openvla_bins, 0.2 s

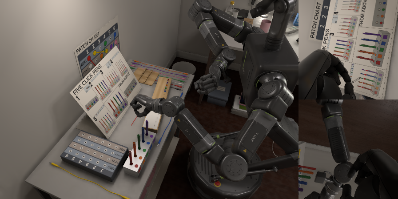R 196 -41 951, -90 42 9, 16 51 -85, 4, tips 17 33 106, 18 61 108, 6 43 74, -10 40 66, -21 39 60. L -70 57 1010, -66 58 47, 42 81 -41, 0, tips 18 -37 106, 19 -52 108, 6 -44 67, -10 -41 61, -21 -40 55. Base. Camera 1695, 0 -71 -70

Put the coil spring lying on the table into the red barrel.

128 128 128 128 128 128 11 128 128 128 128 128 128 128 128 128 128 128 128 128 128 128 126 140 106 115 125 153 0 128 128 128 128 128 128 128 128 128 128 128 128 128 128 128 128 128 128
